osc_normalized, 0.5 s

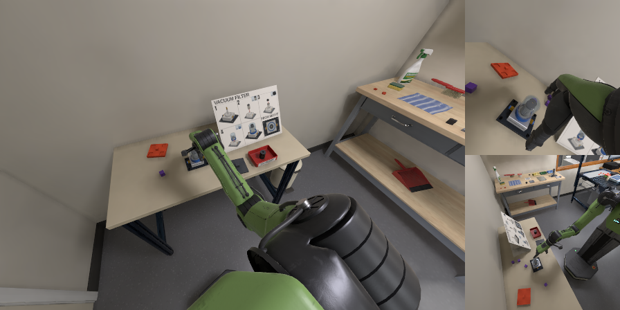R 631 -241 999, 20 -4 -98, 96 -20 21, 72, tips 15 -12 123, 15 106 124, 6 44 75, -10 40 66. Head -38 48. Camera 112 -49 1544, 53 -41 -74, -62 -79 0

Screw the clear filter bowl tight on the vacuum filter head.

[-0.334, 0.013, 0.032, -0.056, -0.296, 0.069, -0.50, 0.000, 0.000, 0.000, 0.000, 0.000, 0.000, 0.000, 0.000, 0.000, 0.000, 0.000, 0.000, 0.000, 0.000]
